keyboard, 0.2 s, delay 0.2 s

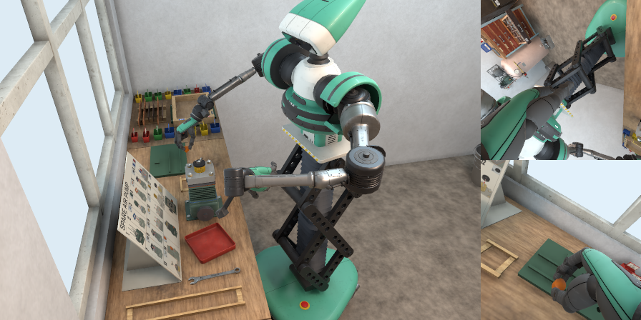R -283 971 1554, 0 97 -23, -97 -6 -24, 14, tips 16 33 124, 23 59 125, 5 63 125, -10 43 56, -22 42 51. L 3 721 997, -21 22 95, -86 -51 -7, 10, tips 69 -88 87, 29 -109 120, 5 -116 127, -18 -110 121, -41 -93 104. Base. Camera 1057, -2 56 83, 100 4 0

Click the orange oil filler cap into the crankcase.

R> d19 s42 e3 j1 x14 L> x1
